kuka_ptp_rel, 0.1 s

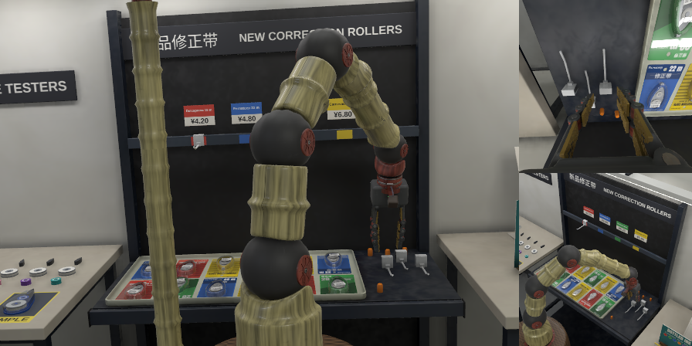R joints 26 10 29 90 12 38 -39, 609 -236 78, 26 2 -97, -8 100 0, 48. Torso joints 39. Base. Camera -988 -133 566, 97 15 -18, 14 -99 -5

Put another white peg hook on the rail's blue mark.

PTP_REL {A1 0.01, A2 0.33, A3 0.34, A4 -0.03, A5 0.22, A6 -0.63, A7 -0.27}
